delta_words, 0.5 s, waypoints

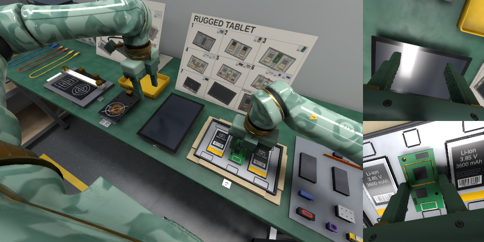R 189 427 214, 0 100 1, 88 1 -48, 45. L -113 330 382, 0 100 0, 48 0 88, 66. Base. Camera 1264, 0 80 60, 100 0 0

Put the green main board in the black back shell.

R down 9 away 1 tipaway 0 close 10 L right 0
